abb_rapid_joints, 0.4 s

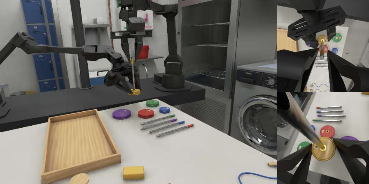R joints 77 50 47 -40 59 -117, 316 144 80, 63 31 -71, 46 -89 2, 47. L joints 53 9 79 -1 91 47, 312 145 203, 2 -1 -100, 10 99 -1, 20. Camera 1004 -85 294, -90 32 -29, 35 94 -5
T_ROB_R: MoveAbsJ [77.0,49.6,46.9,-39.9,58.6,-117.1], vmax, fine, tool0;
T_ROB_R: g_MoveTo 46.6;
T_ROB_L: MoveAbsJ [52.6,9.4,78.7,-0.6,91.0,46.7], vmax, fine, tool0;
T_ROB_L: g_MoveTo 19.9;

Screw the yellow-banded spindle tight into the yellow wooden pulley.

T_ROB_R: g_MoveTo 41.7;
T_ROB_L: MoveAbsJ [52.5,9.4,79.0,-0.6,90.2,98.0], vmax, fine, tool0;
